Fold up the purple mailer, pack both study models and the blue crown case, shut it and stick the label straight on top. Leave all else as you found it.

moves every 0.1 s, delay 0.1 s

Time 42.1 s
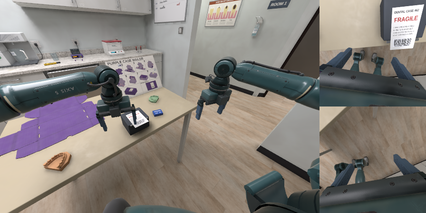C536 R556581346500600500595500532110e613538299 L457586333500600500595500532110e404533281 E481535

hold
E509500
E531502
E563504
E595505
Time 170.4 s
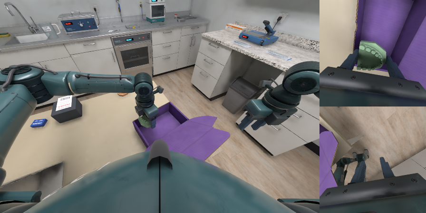C549 R582591302500600499600500500040e633540248 L485611323500600500558501418072e413545308 E500549

hold
hold
hold
L499514500
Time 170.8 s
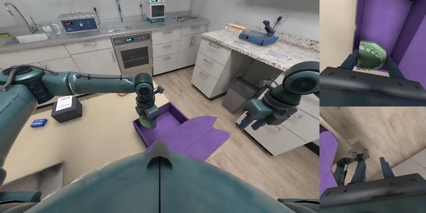C549 R582591302500600499600500500040e633540248 L486611323500600500558500418072e413545308 E500549

L498529500
L499538500
L500539500500500500500
L500533500
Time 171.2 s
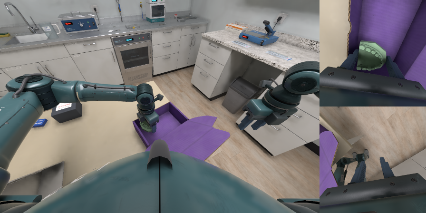C549 R582591302500600499600500500040e633540248 L485625323500600500558500418072e414551307 E500549

L500524501
L500518500
L500513500500500500512
L500507500
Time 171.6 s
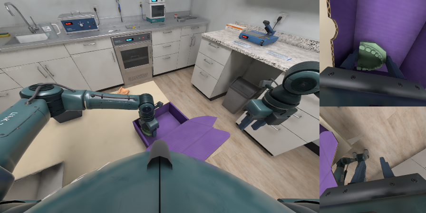C549 R582591302500600499600500500040e633540248 L485635323500600500558500418072e416558306 E500549

hold
hold
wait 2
L500478500e497484503
L500456500
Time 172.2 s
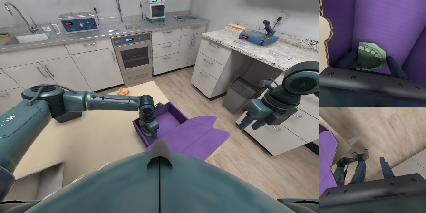C549 R582591302500600499600500500040e633540248 L485636323500600500558500418084e416559306 E500549

L500446500
L496452500
L480467504500496500500
L462486508501491499500
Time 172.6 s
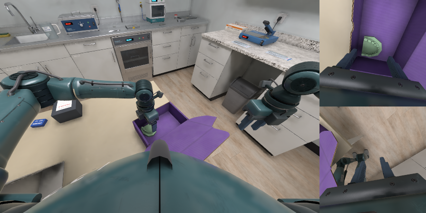C549 R582591302500600499600500500040e633540248 L484615323500600500558500418084e412548307 E500549

L452496511502489498500
L449499511502489499500e460494475
L449500511502489499500e463494473
L450500511502489499500e465495471
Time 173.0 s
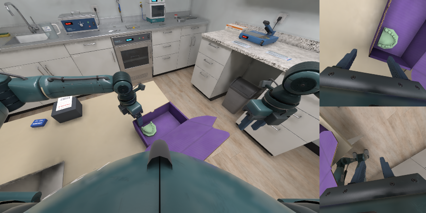C549 R582591302500600499600500500040e633540248 L465612327502600503569501428084e396544298 E500549

L449501511502489499500
L448500512502488499500
L449500512502488499500
L449500511502489499503
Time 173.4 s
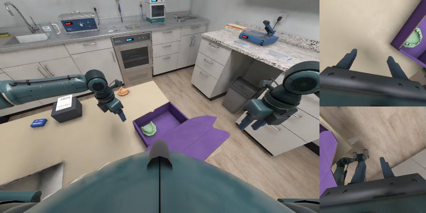C549 R582591302500600499600500500040e633540248 L443611332503600507581501441084e382543285 E500549

L449500511502489499500
L449500511502489499500
L450500511502489499500e488494479
L449500511503488499500
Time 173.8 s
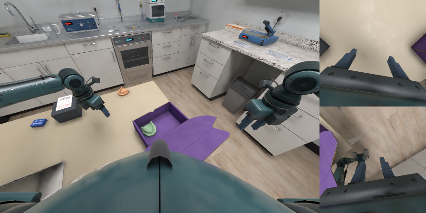C549 R582591302500600499600500500040e633540248 L420612337504599510590501456087e374543273 E500549

L449499511503488499500
L448500509502489499500
L449500505502489499500
L449500498502488500500
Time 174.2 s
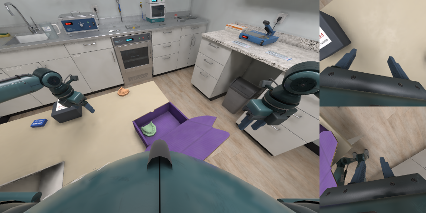C549 R582591302500600499600500500040e633540248 L398612342504599514596500473087e370542265 E500549

L451500489503488500500
L452499482503489500500
L452499477503489501500
L454500475503488501500
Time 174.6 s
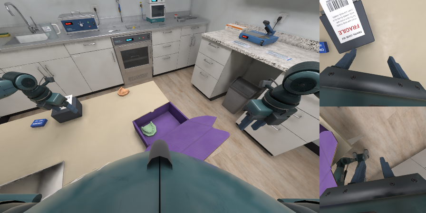C549 R582591302500600499600500500040e633540248 L376612338502598518600500490087e367541255 E500549

L455500474502488501500
L455500475502489500500
L455500475502489500500
L454500474503489501503
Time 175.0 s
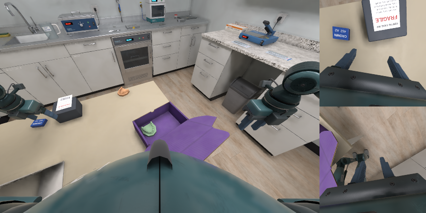C549 R582591302500600499600500500040e633540248 L355611326497598522600501508087e365539242 E500549

L454500474503489501500
L454500474502489501500
L455500474502489500500
L454500473502488500500
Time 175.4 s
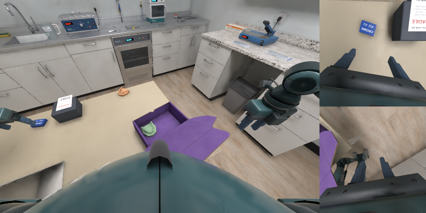C549 R582591302500600499600500500040e633540248 L335611315492597525597501525090e364538234 E500549

Re500499500 L454500474503488501500e500502493
L456502475502489501500e499503496
L462510479502491501500
L472518485502493501500
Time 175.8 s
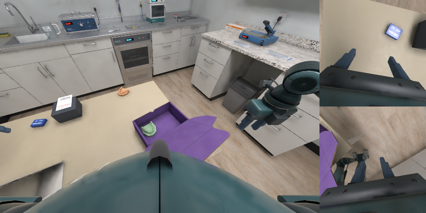C549 R582591302500600499600500500040e633539248 L315611303488596527591500542090e364538231 E500549

L485513492
L496504497
hold
L500500500
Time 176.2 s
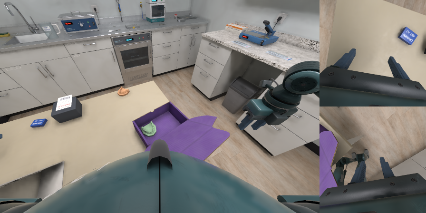C549 R582591302500600499600500500040e633539248 L308616299485595528588500547090e364538233 E500549

B499500499
B494504491
B485510477
B475517461
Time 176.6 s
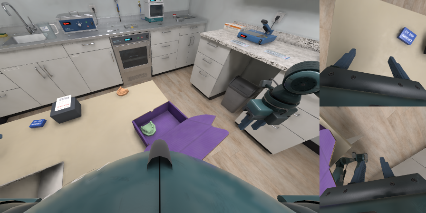C549 R582591302500600499600500500040e633539250 L307616299485595527588500547090e364538232 E500549

B466522447
B460526438
B457529434
B457530433
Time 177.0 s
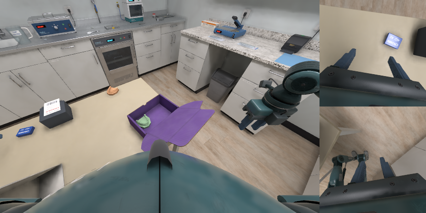C549 R582591302500600499600500500040e634539254 L307616299485595527588500547090e365538232 E500549

B460528437
B467523447
B474517459
B484510475
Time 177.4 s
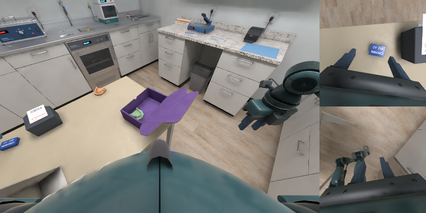C549 R582591302500600500600500500040e634539252 L308616299485595528588500547090e365538233 E500549

B494504491
hold
hold
hold
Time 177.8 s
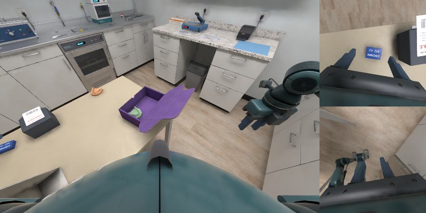C549 R582591302500600499600500500040e633539248 L308616299485595527588500547090e364538233 E500549

hold
hold
L500503501
L501516502498498499500
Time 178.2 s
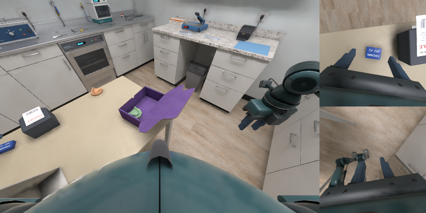C549 R582591302500600499600500500040e633539248 L308617299485595528588500547090e364538233 E500549

L503531503496496498500
L503534503496496498500
L501529502498497499500
L500525500
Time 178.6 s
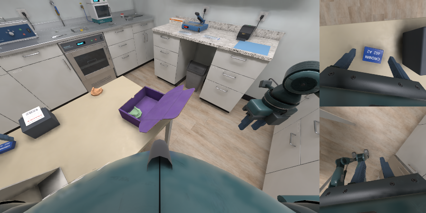C549 R582591302500600499600500500040e633539248 L309629300486597522586500551090e365541241 E500549

L500522500
L500513500
hold
hold
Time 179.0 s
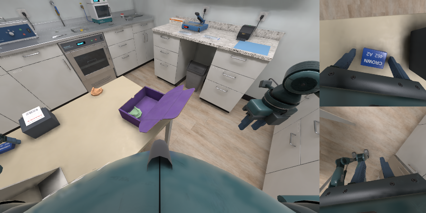C549 R582591302500600499600500500040e633539248 L308636300486596522585500552090e365545246 E500549

L500501500500500500460
L500501500500500500460
L500500500499500500460
L499501499500500500468
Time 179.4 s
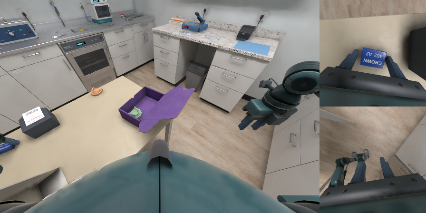C549 R582591302500600499600500500040e633539248 L309636300486597522585500552072e365545247 E500549

hold
L499500499500500500500
hold
hold
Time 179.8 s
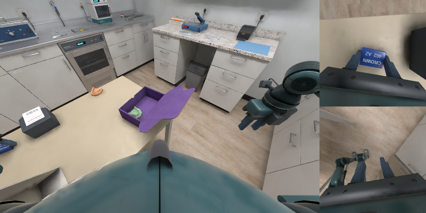C549 R582591302500600499600500500040e633539248 L308636300486597522585500552059e365545246 E500549

hold
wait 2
L500478500
L501455501
L502446501
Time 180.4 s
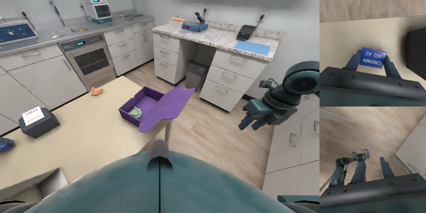C549 R582591302500600499600500500040e633539248 L309629300486597522585500552059e365543244 E500549

L505449504500502499500
L515458513500508499500
L526470523500514500500
L535483530500518500500
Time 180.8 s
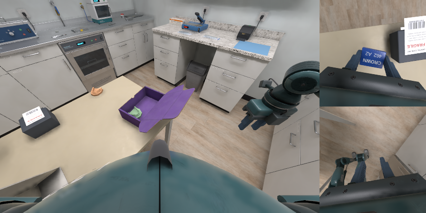C549 R582591302500600499600500500040e633539248 L313609304488597523589500545059e364538234 E500549

L540494534500520500500
L541499535500520500500
L541501535500521500500
L542500535500521500500
